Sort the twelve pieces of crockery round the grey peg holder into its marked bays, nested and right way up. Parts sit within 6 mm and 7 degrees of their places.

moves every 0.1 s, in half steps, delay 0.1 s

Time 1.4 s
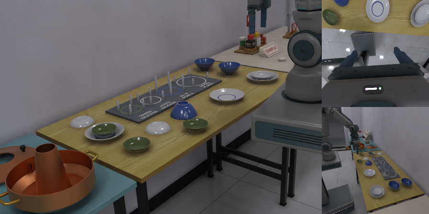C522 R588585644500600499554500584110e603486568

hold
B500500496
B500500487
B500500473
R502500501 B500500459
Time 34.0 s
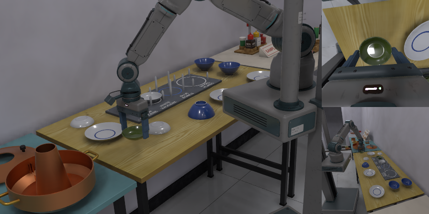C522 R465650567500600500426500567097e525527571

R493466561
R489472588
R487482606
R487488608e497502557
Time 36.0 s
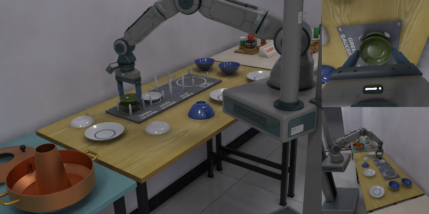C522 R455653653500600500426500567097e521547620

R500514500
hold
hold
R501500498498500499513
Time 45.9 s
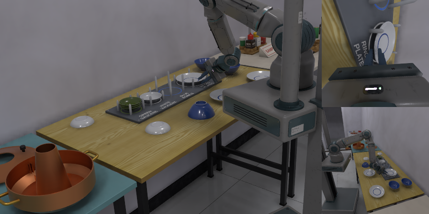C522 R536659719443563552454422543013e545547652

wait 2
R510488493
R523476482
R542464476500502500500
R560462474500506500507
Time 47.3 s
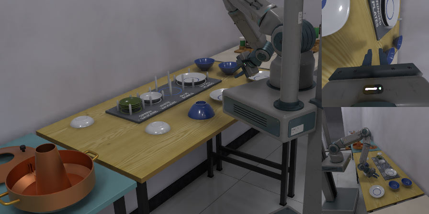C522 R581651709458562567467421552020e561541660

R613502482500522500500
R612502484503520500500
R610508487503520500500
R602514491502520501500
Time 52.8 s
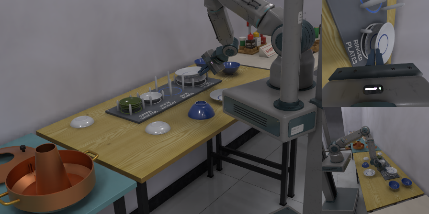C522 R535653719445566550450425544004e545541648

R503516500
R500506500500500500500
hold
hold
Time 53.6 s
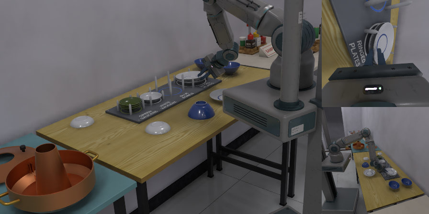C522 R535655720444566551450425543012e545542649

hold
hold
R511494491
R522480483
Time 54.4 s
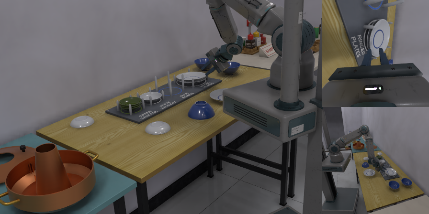C522 R543645717451566557450425544034e545533643

R540476530514528480500
R540484530511528478500
R542490530507530480500
R544494531502532480500
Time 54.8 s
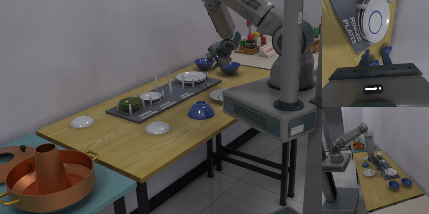C522 R551641723473567570449429548034e540533636

R546498532498532482500
R544500531494532484500
R547502531490534490500
R546504528485534494500
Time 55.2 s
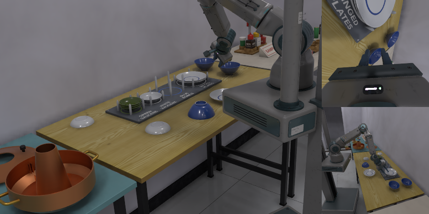C522 R561641730497571570455437563034e539533636

R545504527482532502500
R543506526478530507500
R542510524478526514500
R537512524477524518500
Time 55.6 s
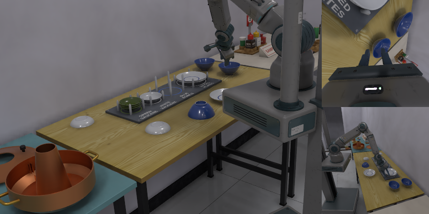C522 R570642735508581558473446579034e556527647

R534516524479520522500
R530516526481518523500
R525522523482514522500
R518524520486510520500
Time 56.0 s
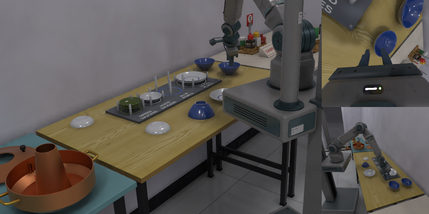C522 R576646741503589545492455589034e583526659

R509518511492504514500
hold
R498500499500500500500
hold
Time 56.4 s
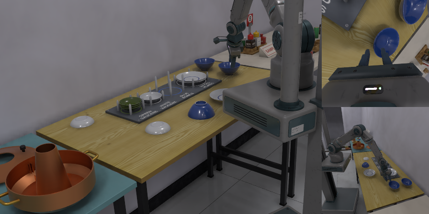C522 R577648742498591542496457590034e591528663

hold
R500514503
R499528504
R499536509
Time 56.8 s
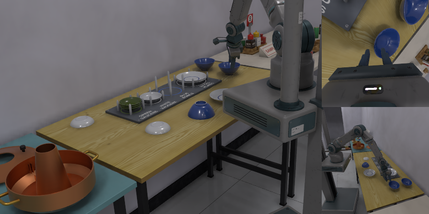C522 R577651742498591542496458590034e590530664

R499532512
R499528512
R499520509
R499512504
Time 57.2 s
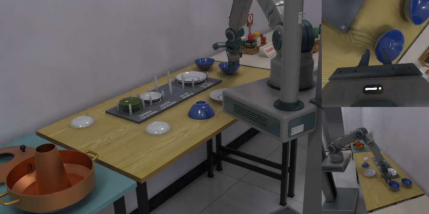C522 R577657745499591542496458590034e589535667

hold
hold
R500500500500500500466
hold
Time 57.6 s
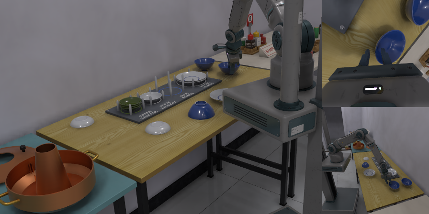C522 R577657745499591542496458590014e588536667

hold
hold
R501500498
R501480498
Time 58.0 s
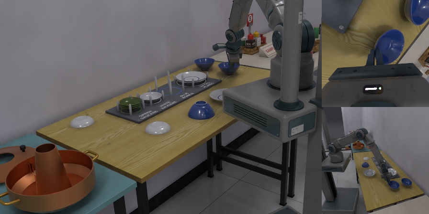C522 R577657745498590543496457590005e588535667

R501458498
R500442500
R500448500
R499468502
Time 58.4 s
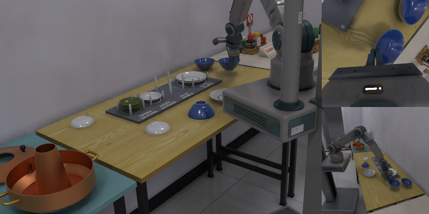C522 R577648745499591542496458591005e592529664

hold
hold
hold
R489482492502496501500
R476466483502492501500
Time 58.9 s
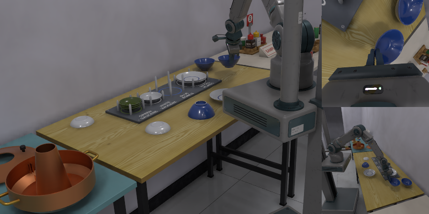C522 R577646745499591542496458591005e592527663

R451458463502484501500
R428464446500478500500
R413470439501472498500
R410478434501470498500
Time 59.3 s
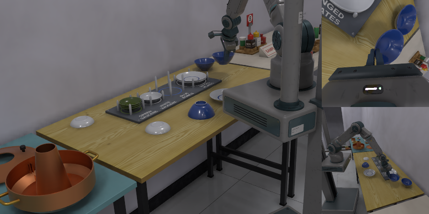C522 R565638737493590542484457589005e589519656

R409484431502470501500
R408486433502470501500
R408488433502470501500
R408488433502470501500
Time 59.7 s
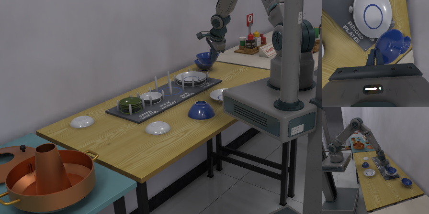C522 R546635722483590540465456583005e582514649

R409488431500470500500
R409488431500470500500
R409488431502470501500
R409490431502472501500
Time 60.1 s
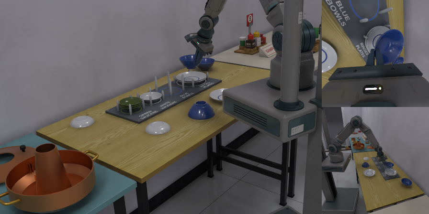C522 R527633708475590536448456573005e576512644

R409490431502472501500
R414496434502472501500
R441526456502480501500
R467560477500490500500
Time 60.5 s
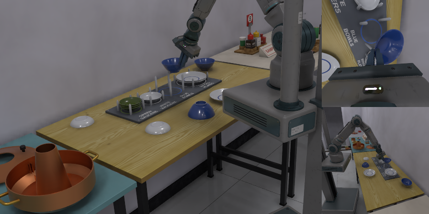C522 R508632694468589531434455561005e568512640

R489578492500496500500
R498574499
R503560500
R502548501
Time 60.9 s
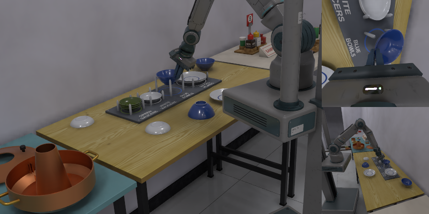C522 R506647692467589530433455559005e556521642

R500538500
R500532500
R502514501
R500504500
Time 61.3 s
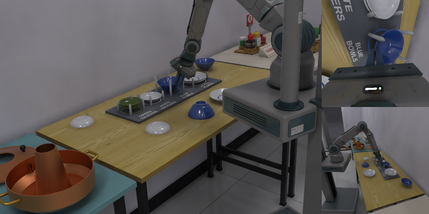C522 R506654692466589531433455559005e552525642

hold
hold
R500500500500500500500
hold
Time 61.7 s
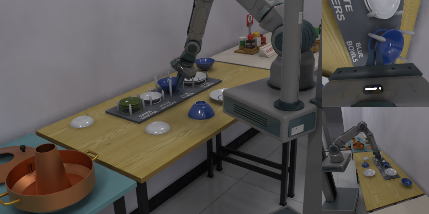C522 R506654692466589530433454559005e552525642

hold
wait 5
R500500500500500500510
R500500500500500500508
hold
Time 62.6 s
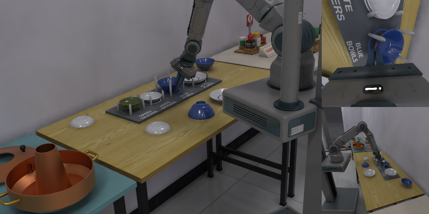C522 R506654692466589531433454559013e552525642

hold
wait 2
R505486496
R514472490500498500500
R532458486500494503500
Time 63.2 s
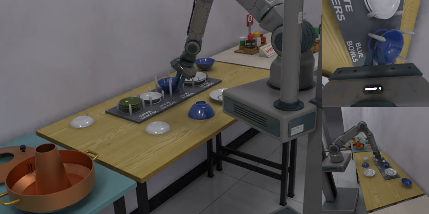C522 R507652692466589531433454559013e554522641

R552458483501488506508
R579474482505480511500
R597496478506474516500
R606508475506470516500
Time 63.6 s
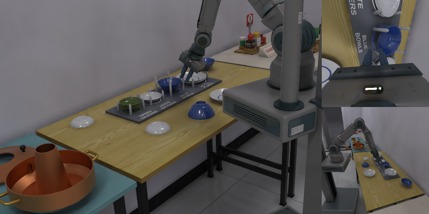C522 R519646688458586529430449550021e565515642

R608508476506470516500
R608508476505470518500
R606508475505470518500
R606508475505468518500
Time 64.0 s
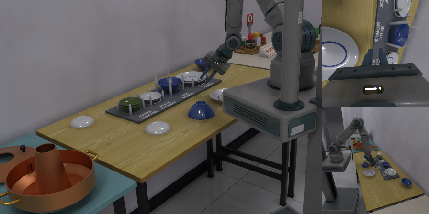C522 R542647682442579521428438532021e580516651

R606508472505468518500
R607510473506470516500
R607512473506470516500
R603516472506470519500
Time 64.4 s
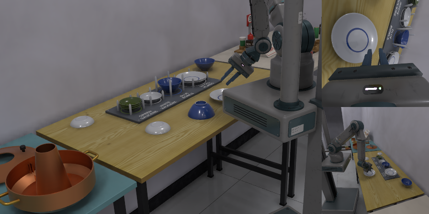C522 R564649677429570510431428513021e597523660

R596522472505470518500
R568528480504476512500
R539530486503486507500
R515520493502494504500
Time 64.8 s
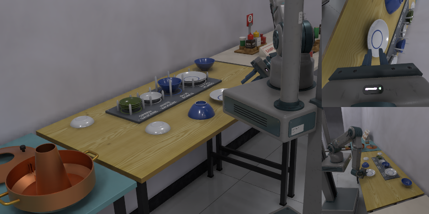C522 R581654672421561498439421499021e610533667

hold
R500500500500498500500
hold
hold
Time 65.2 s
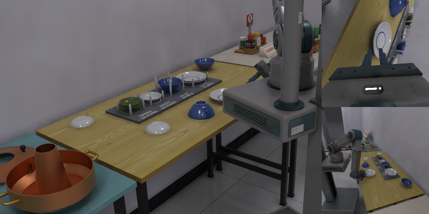C522 R582655671420560497440420497021e610535667

R487508498
R475516497
R468522497
R470522498
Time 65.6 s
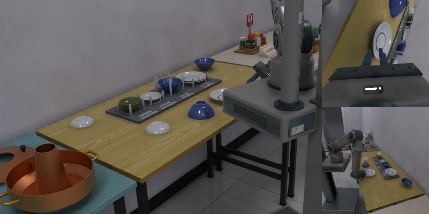C522 R579658671420560496440420497021e609537669

R473520496
R480514498
R490508497
hold
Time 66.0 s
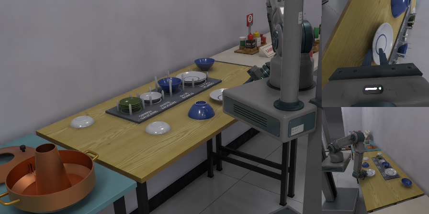C522 R574661670420560496440420497021e607539670

R500500500
R500500500500500500480
hold
R500500500
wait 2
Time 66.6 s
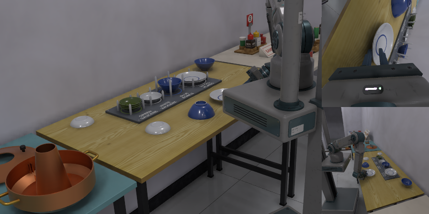C522 R574661670420560496440420497019e607539670

hold
R500496500
R503478500
R504460501
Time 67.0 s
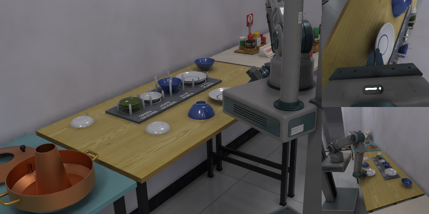C522 R574661670421561496439421497003e607538669

R504452501
R504456501
R504472501
hold
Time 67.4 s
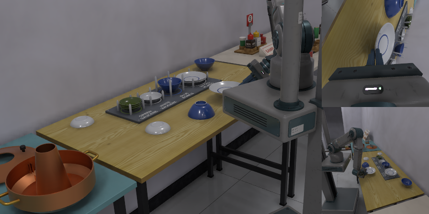C522 R575652671421561497439421497003e606530665

hold
hold
R491484509500506500500
R481468523500512500500
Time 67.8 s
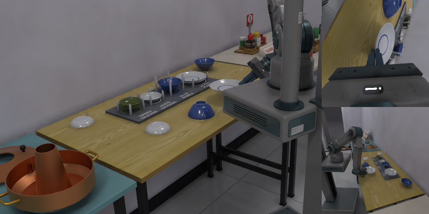C522 R574651671421561498439421498003e606529664

R460464546500520500500
R443470567500530500500
R435478579498536499500
R433482580500536497500
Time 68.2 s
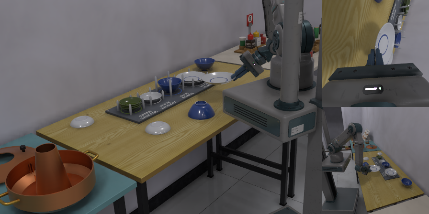C522 R564645684423562513439422511003e600523660

R435488581500536497500
R435492581500538497500
R435494581500538497500
R436494580501536498500
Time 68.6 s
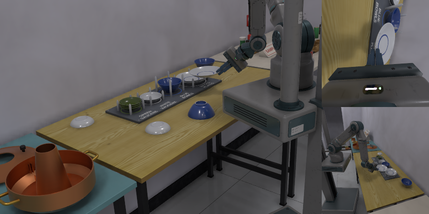C522 R550643701431565532441424528003e591521658

R437494578501536498500
R440498575500534497500
R452510561500528497500
R465526546500522500500
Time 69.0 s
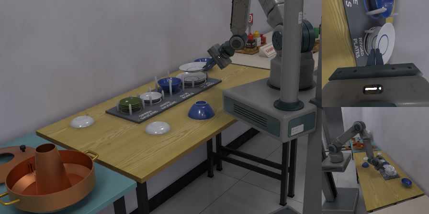C522 R538643716442567547448425541003e580523657

R483538524
R496544509
R502538501
R501528498
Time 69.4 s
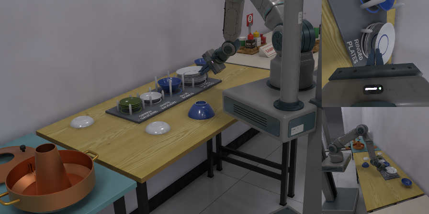C522 R536652719444566550450425544003e576531660

R500514500501502498500
hold
R500498500502500501500
hold
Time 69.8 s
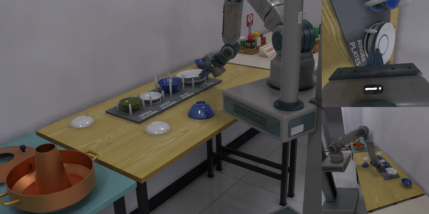C522 R536654719445567550450425544003e574532661

hold
R500500500500500500510
hold
hold
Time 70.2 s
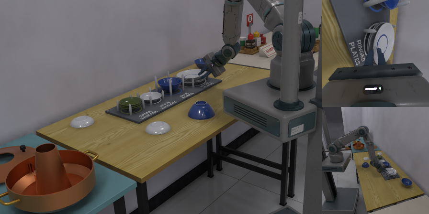C522 R536653719444566550450425544012e575532661

hold
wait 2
R511492491
R522478483
R528454488501504496500
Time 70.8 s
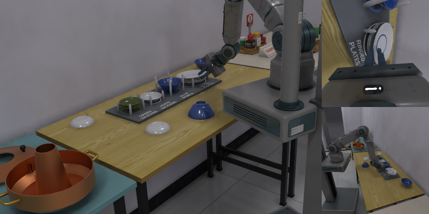C522 R537652718444566550450425544013e576530660

R528436505501508491521
R524446539502516484500
R524468571499522477500
R520484585495526477500
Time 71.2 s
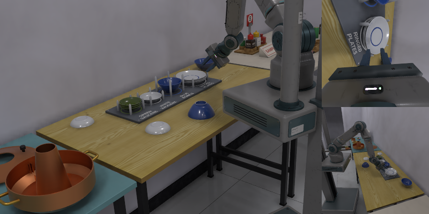C522 R543641722454570555448429547034e575521653

R523492589491530479500
R521500588487530484500
R520506590483530486500
R521510591480530491500
